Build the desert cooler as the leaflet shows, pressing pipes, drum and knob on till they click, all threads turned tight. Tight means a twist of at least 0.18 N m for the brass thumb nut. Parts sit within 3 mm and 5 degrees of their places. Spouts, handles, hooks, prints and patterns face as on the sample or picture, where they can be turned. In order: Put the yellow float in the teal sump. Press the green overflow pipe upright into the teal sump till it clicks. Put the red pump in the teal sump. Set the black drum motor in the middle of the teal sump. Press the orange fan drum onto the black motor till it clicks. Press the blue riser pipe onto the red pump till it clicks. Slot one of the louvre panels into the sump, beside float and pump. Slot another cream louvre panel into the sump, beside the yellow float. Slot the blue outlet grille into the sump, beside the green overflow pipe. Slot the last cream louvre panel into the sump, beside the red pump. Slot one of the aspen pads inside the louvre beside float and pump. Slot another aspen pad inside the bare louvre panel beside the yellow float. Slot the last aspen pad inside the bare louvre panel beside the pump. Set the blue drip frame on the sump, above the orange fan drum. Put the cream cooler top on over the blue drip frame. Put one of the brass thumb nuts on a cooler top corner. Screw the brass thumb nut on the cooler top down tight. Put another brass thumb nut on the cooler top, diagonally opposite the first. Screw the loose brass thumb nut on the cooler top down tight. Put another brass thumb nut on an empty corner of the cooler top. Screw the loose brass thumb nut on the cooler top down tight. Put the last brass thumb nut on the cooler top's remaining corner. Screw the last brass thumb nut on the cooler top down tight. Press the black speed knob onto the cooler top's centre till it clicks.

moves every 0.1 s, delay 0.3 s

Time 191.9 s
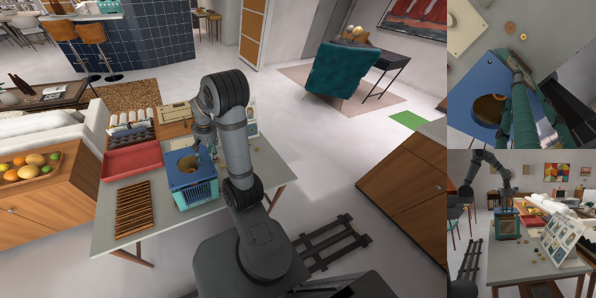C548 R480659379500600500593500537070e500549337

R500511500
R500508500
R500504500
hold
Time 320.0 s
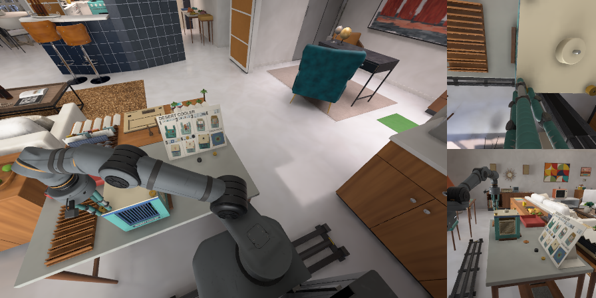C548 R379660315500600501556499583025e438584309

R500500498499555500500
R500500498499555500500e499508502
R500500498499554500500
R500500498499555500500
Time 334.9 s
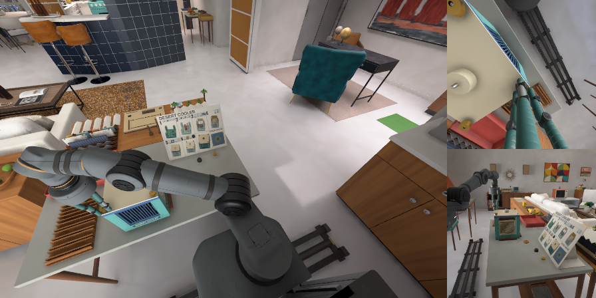C548 R380660315500600500530500404025e438591311

R500499500500520500500
R500499500500505500500
hold
hold
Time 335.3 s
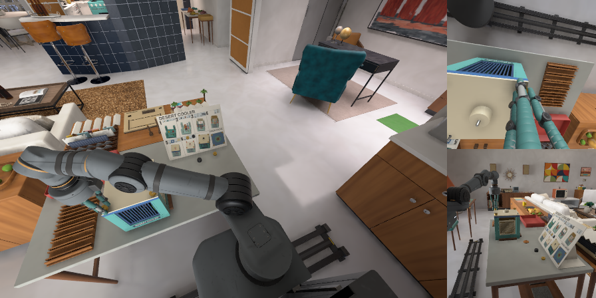C548 R379660315500600500462500407025e438593311

R500499500500477500511
R500499500500453500500e501495500
R500499500500445500500
R500500500500445500500
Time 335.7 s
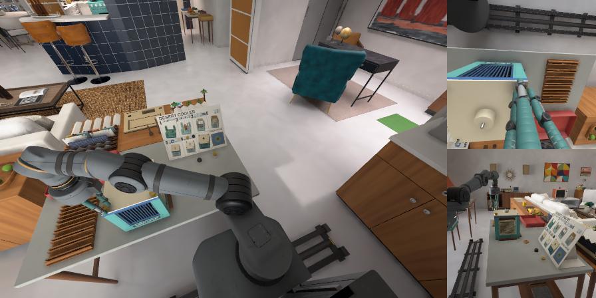C548 R379660315500600500465500406025e438592311

R500500500500445500500
R501500500500445501500
R500500500500445501500
R500500501500445500500
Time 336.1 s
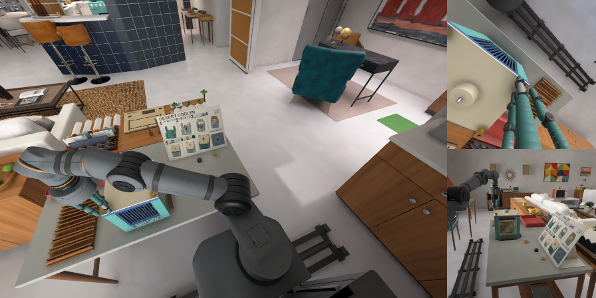C548 R379660315500600500545500411036e438589311

R499500500500444500500e501498499
R500500499500445501500
R501500500500445501500
R501499501500445500500
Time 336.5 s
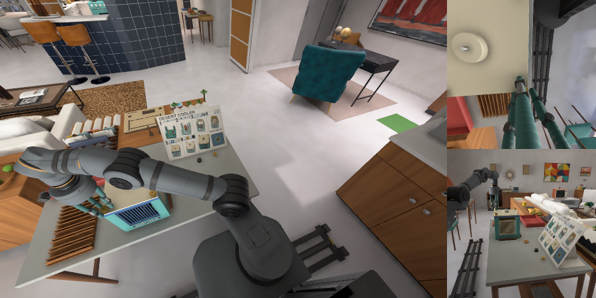C548 R379660315500600500596500473036e438587310

R500500500500445500500
R499501499500445500500
R500500500500445501500
R500499500500445501500
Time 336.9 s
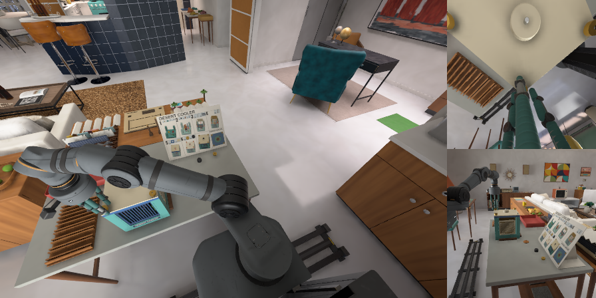C548 R379660315500600500584500554036e438584310

R500500501500445500500e499499499
R500500500500445500500
R500500500500445500500
R500500500500446501500
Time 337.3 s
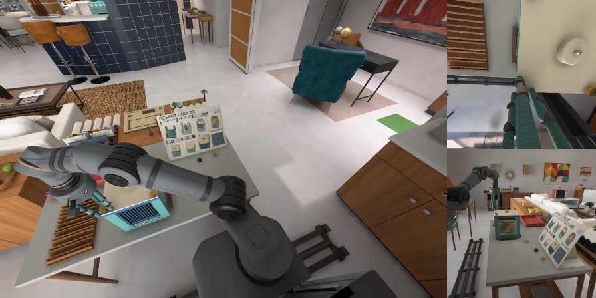C548 R379660315500600500517500599036e438582309

R500500499500445501500
R500500500501445500500
R500500500501445500500
R500500500500445500500e500501500
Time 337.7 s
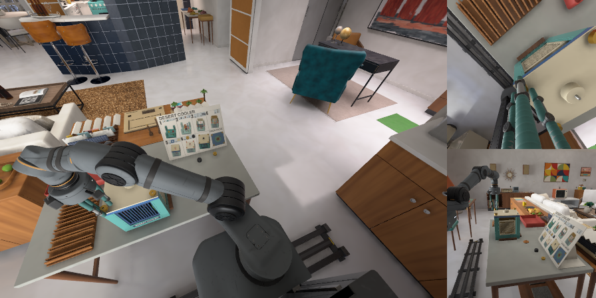C548 R379659315500600499438500579036e438580309

R500500500500445500500
R500500501500445501500
R500500500500446501500
R500500500500449500500
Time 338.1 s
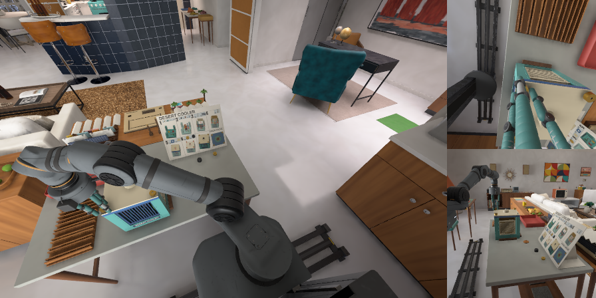C548 R380659315500600500400500506036e438580309

R500500500500468500500
hold
hold
R500500500500500500500
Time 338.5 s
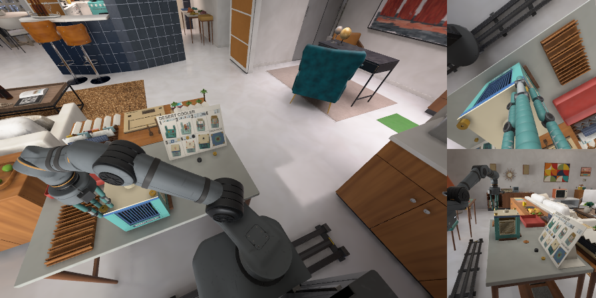C548 R379659315500600500424500435036e438579309

hold
hold
hold
hold
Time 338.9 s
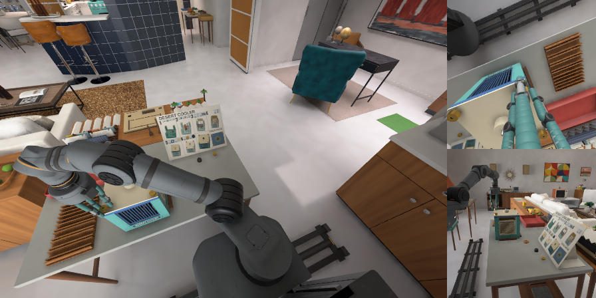C548 R379659315500600500426500432036e438579309

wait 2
R500501499
hold
R500500500
hold
R500500500500512500464
R500500500500535500500
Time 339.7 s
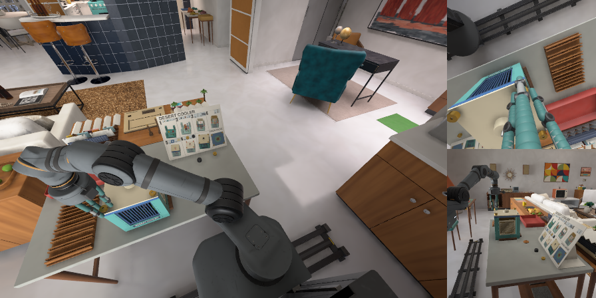C548 R379660315500600500426500433036e438579309

R500500500500550500500e501505502
R500500500500554499500
R500500500500555499500
R500500499500555500500
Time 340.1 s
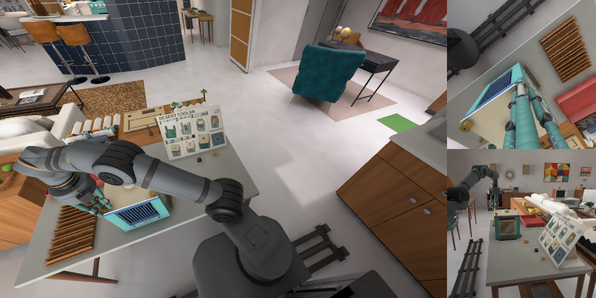C548 R379660315500600500404500471026e438580309

R500500499500555500500
R500500499499555500500
R500500499499555500500
R500500499499555500500
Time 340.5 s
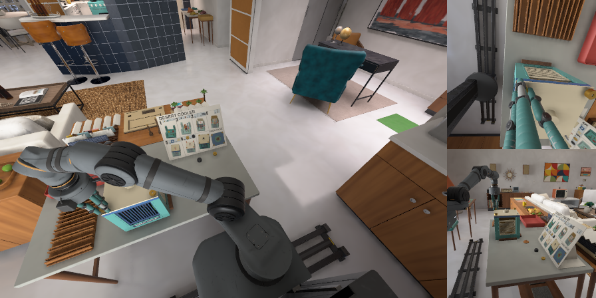C548 R379660315500600500414500551025e438580309

R500499499499556500500e500505502
R500499499499555500500
R500499499499555500500
R500499499499555500500
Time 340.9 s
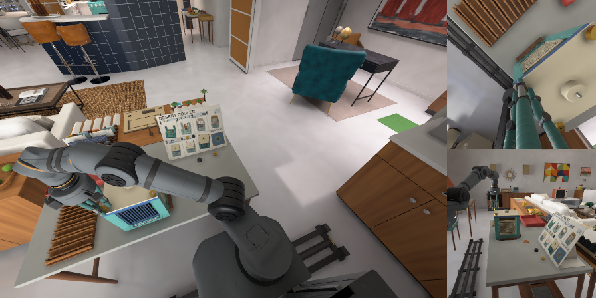C548 R379660315500600501481499598025e438581309

R500499499499555500500
R500499499499555500500e499505502
R500499499499555500500
R500499499499554500500
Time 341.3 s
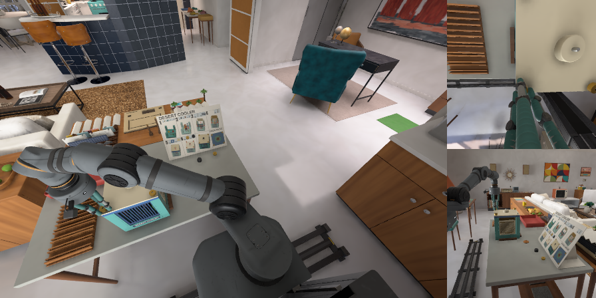C548 R380660315500600501559499580025e438582309

R500499499499555500500
R500499499499555500500e498507502
R499499499499555500500
R499499499499555500500
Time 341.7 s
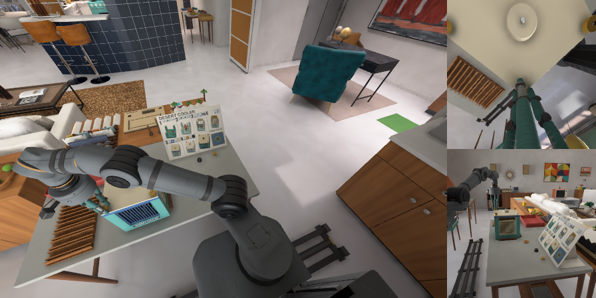C548 R380660315500600501600500510025e438584310

R499499499499555500500
R500499499499555500500e500507502
R500499499499554500500
R500499499499555500500
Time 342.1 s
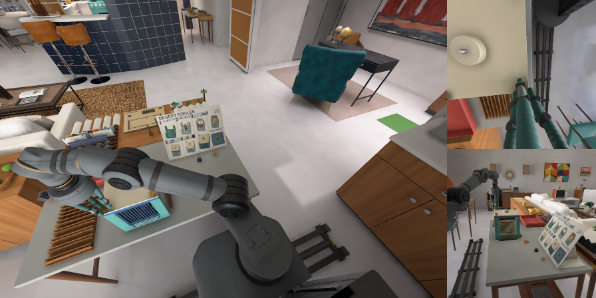C548 R380660315500600501574500433025e438587310

R500499500499555500500e498509503
R500499500499555500500
R500499500499543500500
R500499500499520500500
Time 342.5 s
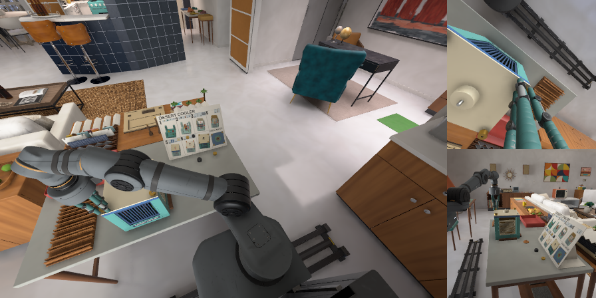C548 R380660315500600501500501400025e438590311

hold
hold
hold
hold
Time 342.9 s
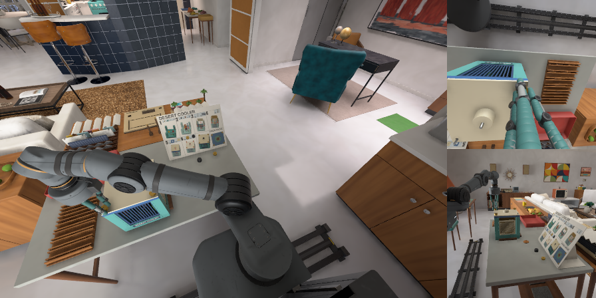C548 R380660315500600500462500407025e438592311

R500498500
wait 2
R500498500500477501511
R500498500500454501500
R500498500500445500500
R500498500500445500500
R500498500499445501500e501493501
R500499500500445500500
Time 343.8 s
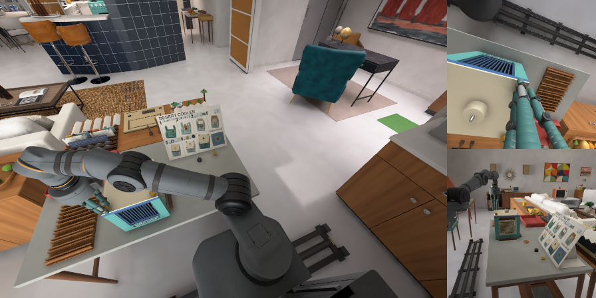C548 R380660315500600500506500400025e438590310

R500501501500444500500
R500500499500445500500
R500500500500446501500
R500500500500445501500
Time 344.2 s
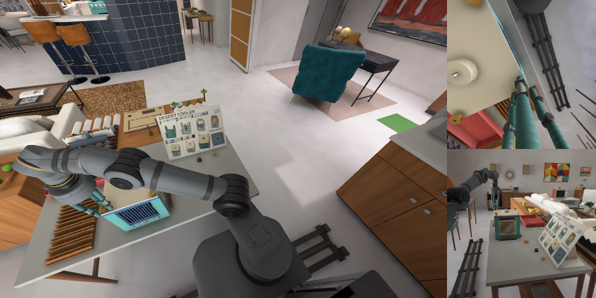C548 R379659315500600500578500438036e438586310

R501500500500445500500e501499500
R500500500500445500500
R500500500500445500500
R500500500500445500500
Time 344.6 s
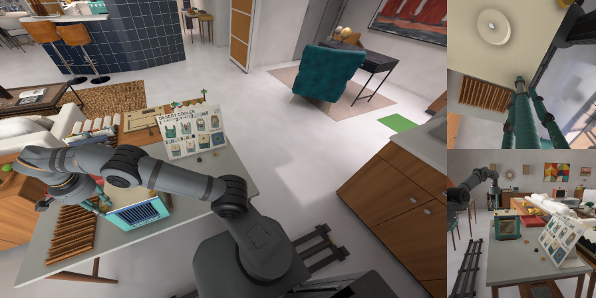C548 R379659315500600500599500516036e438584310

R500500500500445501500
R500500500500445501500
R500500500500445500500
R500500500500445500500
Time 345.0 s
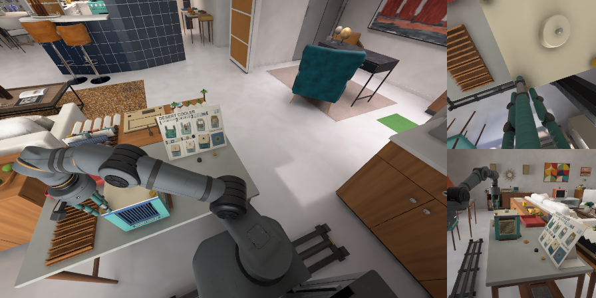C548 R379659315500600500555500584036e438582310

R500500500500445500500
R500500500500444501500e500499500
R500500500500445501500
R501500500501446500500
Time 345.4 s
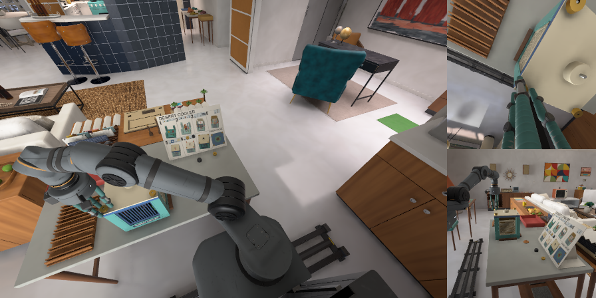C548 R380660315500600500474500597036e438580309

R500500500501445500500
R499500500500445500500
R500500500500445500500
R500500500500445501500
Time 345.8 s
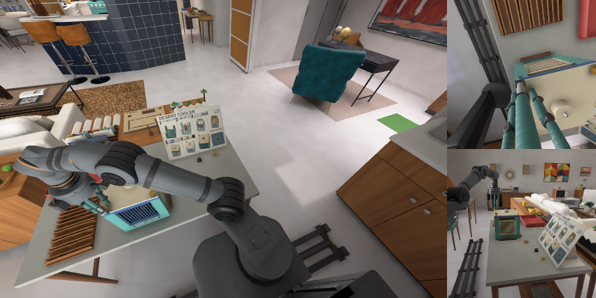C548 R380659315500600500411500546036e438579309

R500500500500445501500
R500500500500449500500e500502500
R500500500501468500500
R500500500500489500500
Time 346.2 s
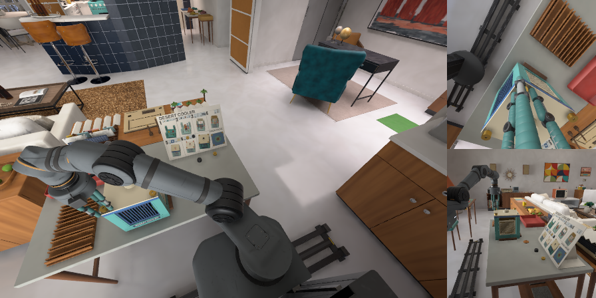C548 R379659315500600500406500465036e438578309

R500500500500498500500
hold
R500500500500504500464
R500500500500522500500
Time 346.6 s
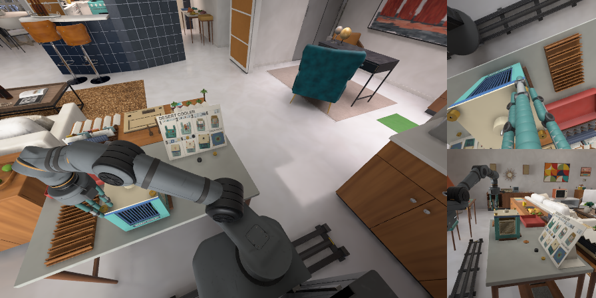C548 R379659315500600500427500432036e438579309

R500500500500542500500
R500500500500551500500
R500499500500553500500
R500499500500552499500e500504501
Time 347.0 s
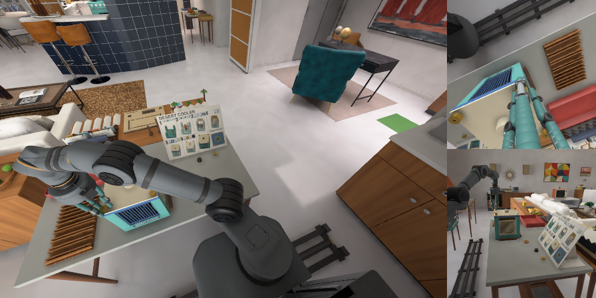C548 R379659315500600500414500449027e438579309

R500499500500552499500
R500499500500552500500
R500499500500552500500
R500499500500553500500
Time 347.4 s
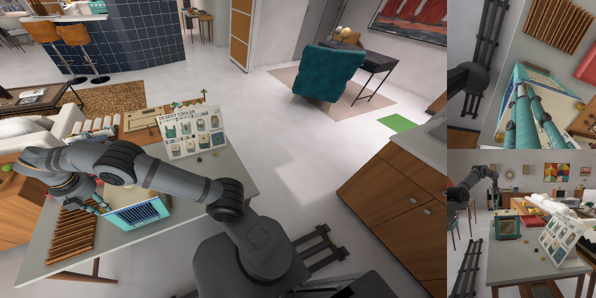C548 R380660315500600500403500526025e438580309

R500499500500552500500
R500499500500552500500e500504501
R500499500500553500500
R500499500499552500500
